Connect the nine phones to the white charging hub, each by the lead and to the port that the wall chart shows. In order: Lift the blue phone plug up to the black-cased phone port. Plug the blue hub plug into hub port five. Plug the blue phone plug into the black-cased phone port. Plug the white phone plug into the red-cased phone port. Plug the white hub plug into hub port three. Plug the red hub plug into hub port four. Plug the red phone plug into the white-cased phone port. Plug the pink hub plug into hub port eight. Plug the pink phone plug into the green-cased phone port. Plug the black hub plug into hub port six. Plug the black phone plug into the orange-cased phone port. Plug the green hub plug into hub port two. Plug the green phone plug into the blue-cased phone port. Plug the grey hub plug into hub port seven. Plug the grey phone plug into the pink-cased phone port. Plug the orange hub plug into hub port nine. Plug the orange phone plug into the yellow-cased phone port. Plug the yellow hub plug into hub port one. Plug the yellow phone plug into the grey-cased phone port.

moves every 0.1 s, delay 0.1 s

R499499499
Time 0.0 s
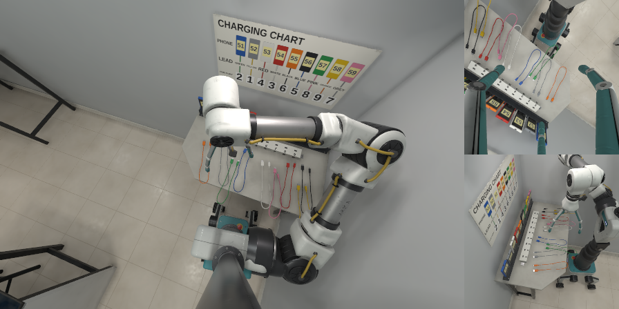C569 R496651312500600500402500520175t500404700i583548700m417548700e583595292

R502501501t500506500i495497500m505497500
R508504503500501500500t500512500i490494500m510494500
R517509508500502500500t500512500i490494500m510494500
R527513513500504500500t500511500i491495500m509495500
R536517517500505500500t500511500i490495500m510495500
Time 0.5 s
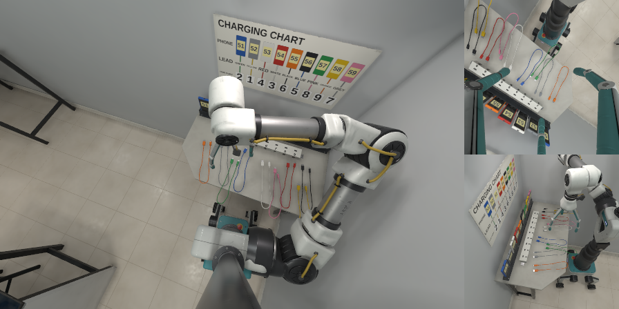C569 R500653314500600500402500521153t500417700i572541700m428541700e586597292

R542520520500505500500t500511500i491495500m509495500
R544521520500505499500t500511500i491495500m509495500e536521492
R543521520500505499500t500511500i491494500m509494500e534521491
R542520520501505499500t500511500i491494500m509494500e532521490
R542521521501505499500t500511500i490494500m510494500e532523490
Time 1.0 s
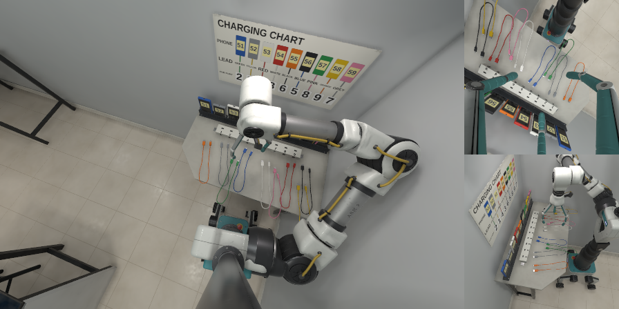C569 R518661322500600499404500528117t500436700i557533700m443533700e599605290

R543521521501505499500t500511500i490495500m510495500e530522489
R541520519500505499500t500511500i490495500m510495500
R500499499500500500500t500512500i490494500m510494500
Rt500512500i490494500m510494500
Rt500512500i490494500m510494500
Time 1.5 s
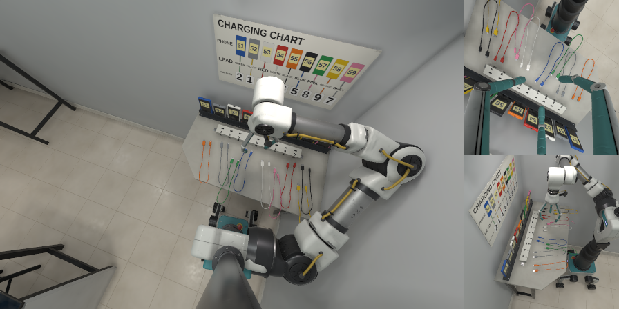C569 R525665326500600500405500531080t500456700i541524700m459524700e606610288

Rt500512500i489494500m511494500
Rt500513500i489494500m511494500
Rt500513500i489494500m511494500
Rt500511500i489494500m511494500
Ri491494500m509494500
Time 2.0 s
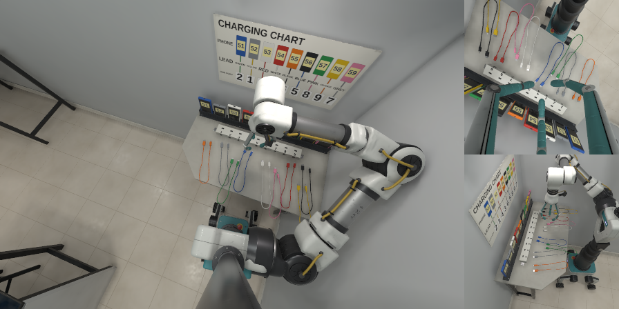C569 R526666326500600500405500531035t500479700i522513700m478513700e607610288

R499500499i495497500m505497500e501498500
Rt500504499i496497499m504497499e501496499
Rt500501500i499499500m501499500e501493499
Re501493499
Re502492499
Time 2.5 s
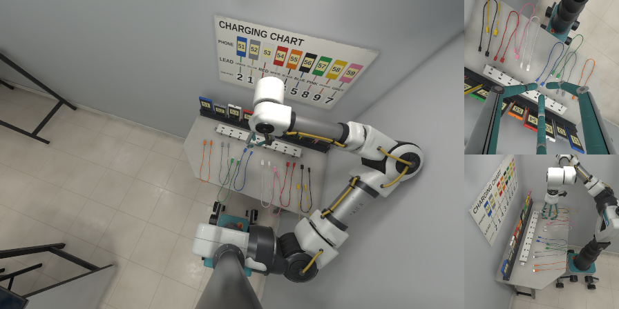C569 R526669329500600499405500531023t500483700i516509700m484509700e608612290

Rt500499500e502491499
Re502489499
Re502488498
R500500499e502488499
Re501487499
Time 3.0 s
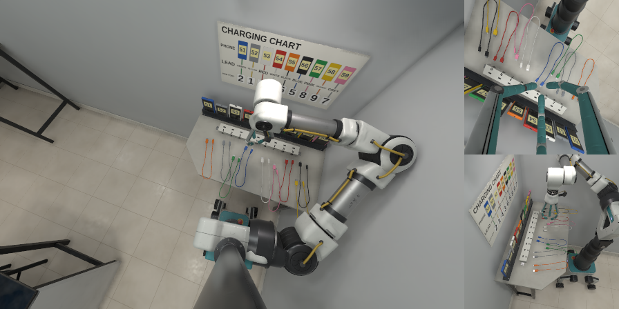C569 R528679336500600499405500531024t500482700i516509700m484509700e611616296

Re501487500
Re501487501
Re501487501
Re501487502
Re501486502
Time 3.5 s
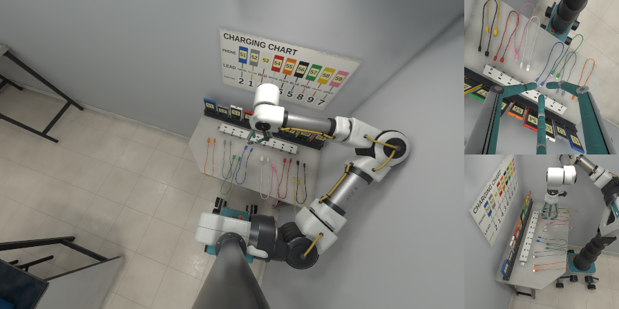C569 R529689342500600499405500531024t500482700i516509700m484509700e612621301

R500499499e501486502
Re501485502
Re501486502
Re500488502
Re500490502
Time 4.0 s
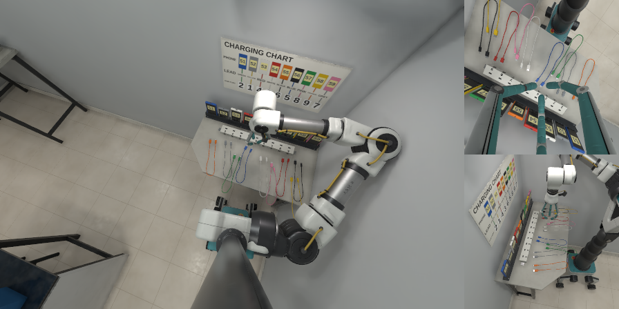C569 R530701346500600499405500531024t500482700i516509700m484509700e613626306

Re500492502
R498498499e501493502
Re501494501
R499498498
hold
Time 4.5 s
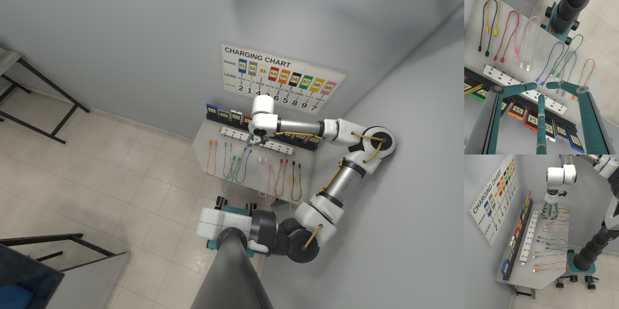C569 R530708347500600500405500531024t500482700i516509700m484509700e613629308

hold
hold
B500502500
B500512500
R499498499 B500528500
B500542500
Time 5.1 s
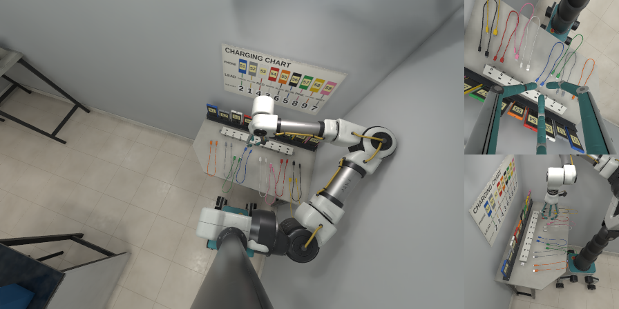C569 R529708347499600500405500531024t500482700i516509700m484509700e611629308

B500546500
B500539500
B500523500
B501510496
B502509484
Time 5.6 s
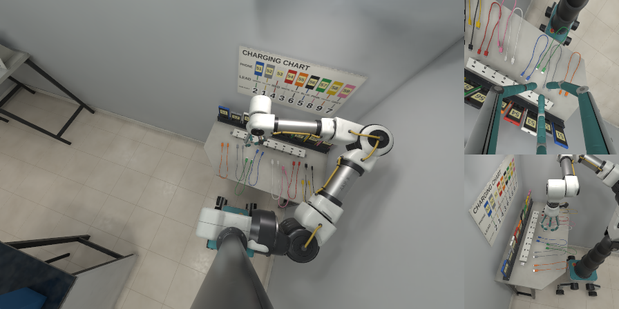C569 R530708347501600499405501531024t500482700i516509700m484509700e615628309

B505520469
B508535454
B511548441
R484498502500500498500 B513557432
B514560426
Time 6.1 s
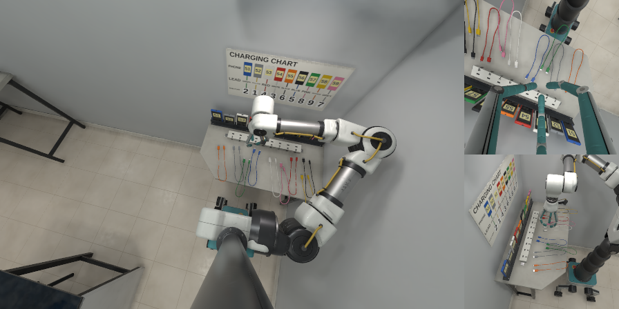C569 R526708348499600500405499531024t500482700i516509700m484509700e605629310

R494499501 B514559424
B514556425
B514551431
B512544440
B509535452
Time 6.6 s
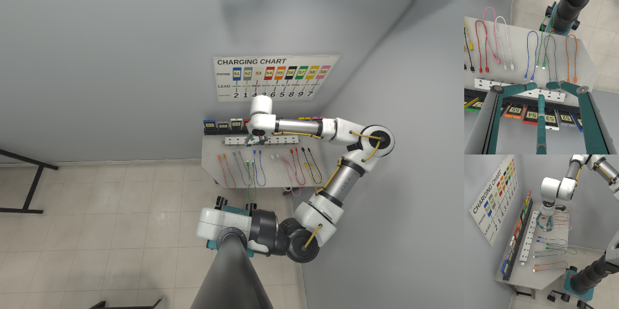C569 R529708347501600500405501531024t500482700i516509700m484509700e613629309

B505525467
B503514483
hold
hold
hold
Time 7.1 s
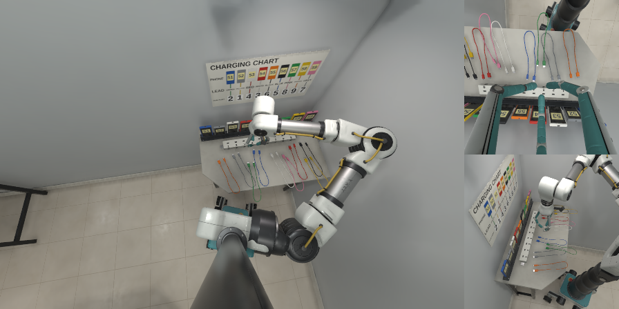C569 R531708347500600500405500531024t500482700i516509700m484509700e615629307

hold
hold
hold
hold
hold
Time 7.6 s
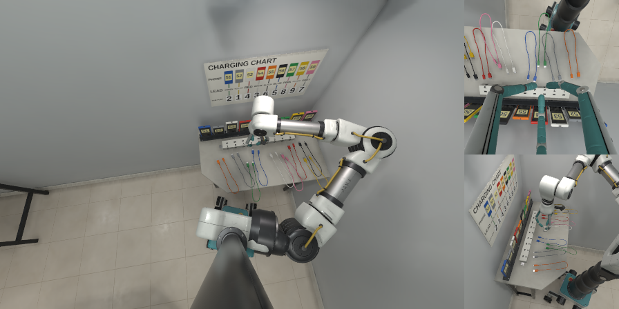C569 R529708347500600500405500531024t500482700i516509700m484509700e612629308

hold
hold
R500504500t500501499i498499499m502499499
R502511502501501500500t500507498i491495497m509495497
R506523504501503500500t500502500i498499500m502499500
R510533507502504500500t500506498i492496497m508496497
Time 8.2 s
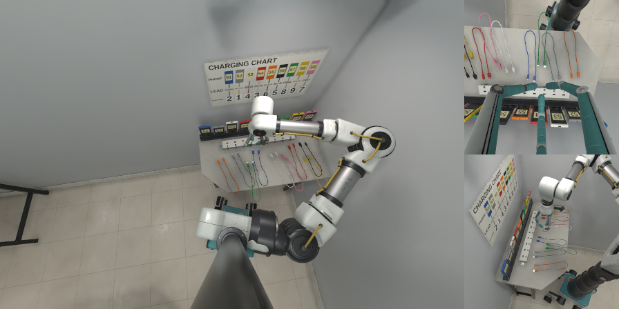C569 R530709347500600500405500532017t500484699i513507699m487507699e612630309

R513541508503505500500t500498501i503502501m497502501
R514545509503505500500
R515546510503505500500i505503502m495503502e511526496
R514547510503505500500e510525496
R514545510504505500500
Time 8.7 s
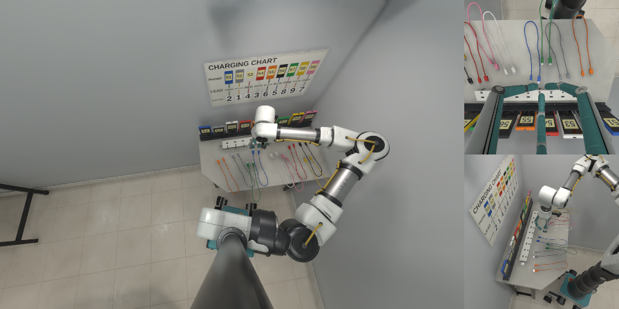C569 R535726351500600503407499538018t500484699i513508699m487507699e616640308

R513544509503504500500
R513543509503504500500
R513544510503505500500
R513544510504505501500
R513542509504505501500e506524494
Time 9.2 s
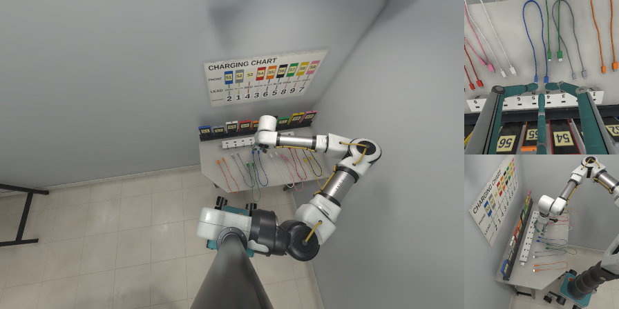C569 R541746356500600507410497544018t500484699i513508699m486508699e618651307

R511533506
R507523504502502500500
R502511502
hold
R499500500
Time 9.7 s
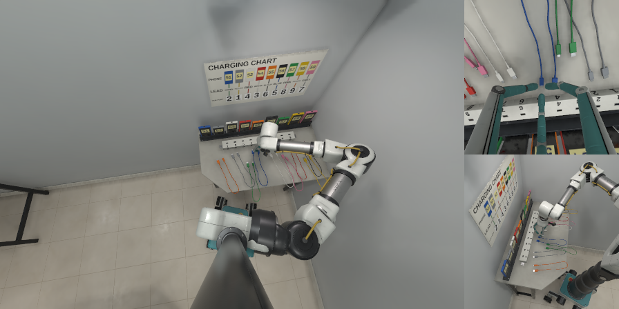C569 R546760360500600510413495548018t500484699i513508699m486508699e619659306

hold
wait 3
R497497499
hold
hold
hold
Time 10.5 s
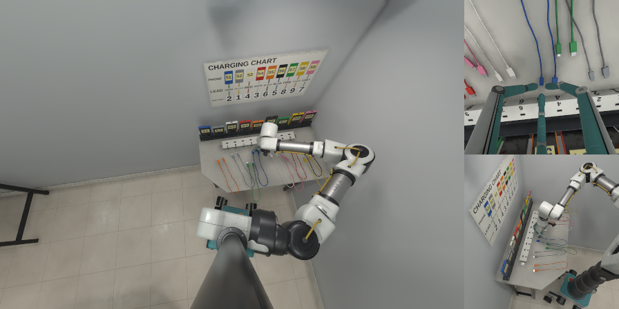C569 R545760360500599510413495548018t500484699i513508699m486508699e619659306

R499499499
hold
R499500499
R499507499
R500516500500501500500
R500524501
R500527501
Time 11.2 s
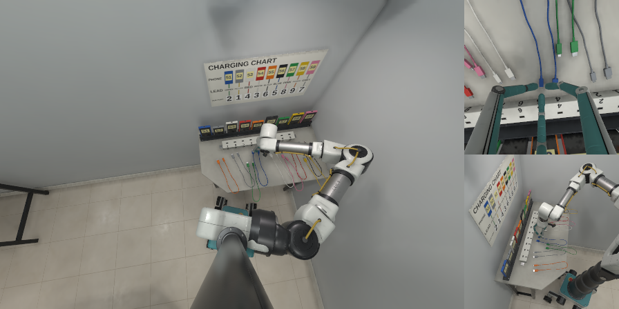C569 R546763360500599510413495549018t500484699i513508699m486508699e619660306

R499522501
R499516499
R499509500
R499506499
hold
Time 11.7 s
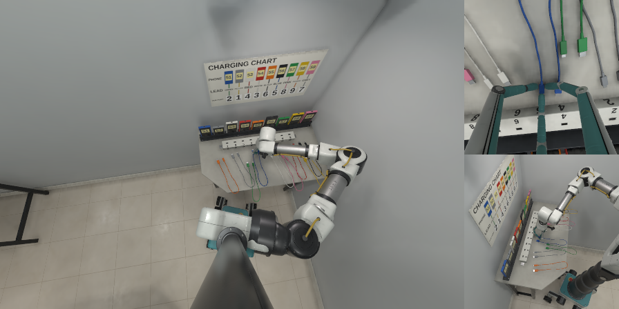C569 R546771361500599510413495549019t500484699i513508699m486508699e618666307

hold
Rt500502500i498499500m499500500
Rt500504500i496498500
Rt500504500
Rt500504500i497498500m499501500
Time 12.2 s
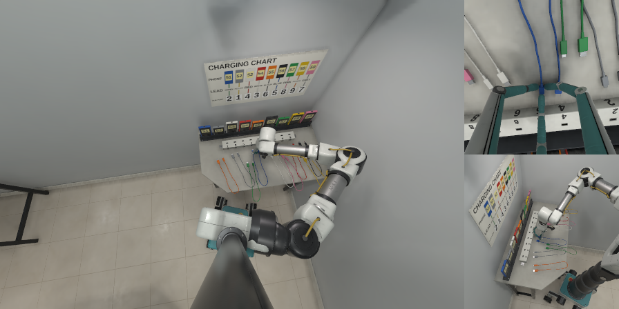C569 R546772361500599510413495549017t500487699i511507699m485509699e618666307

Rt500503499i496497499m505497499
Rt500506497i491494496m511494496
Rt500508497i489493495m513493496
Rm511494496
hold
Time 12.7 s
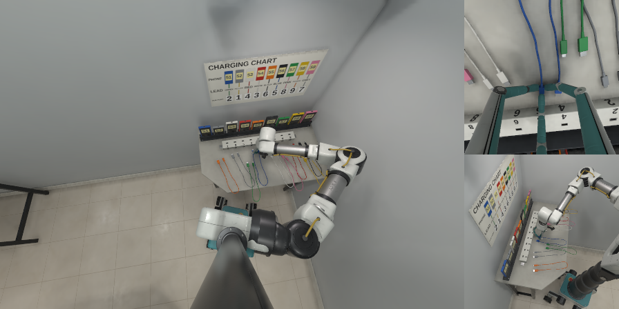C569 R546772361500599511413495549013t500488698i510506699m487507698e618666307

R499497498m509495497
R499492498i490493496m507496499
R499483498i490492496e503488499
R499476499
R499479499
hold
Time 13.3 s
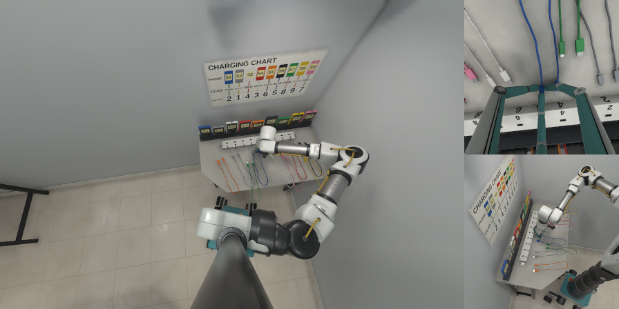C569 R546767360500599510413495549011t500489699i509507699m489506698e618663307

hold
Ri491491496
hold
R499498500i492491496m506498498
R503493501501499500500t500506498i493492497m505498498
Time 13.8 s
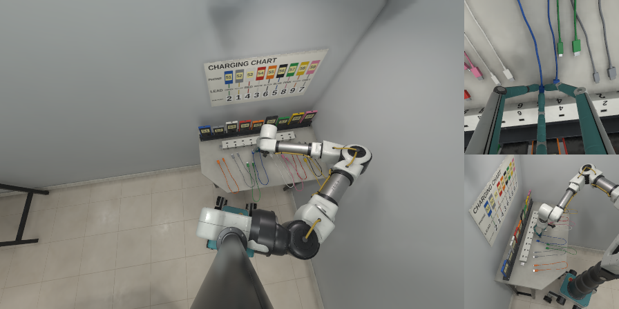C569 R546765360500599510413495549011t500488699i510506699m489506698e619661306

R508485502503498500500i494492497m504498498
R518472504506496500500t500505498m503498499
R525462506508495501500m503499499
R531454508509494501500i494493497
R533451509509494501500m502499499
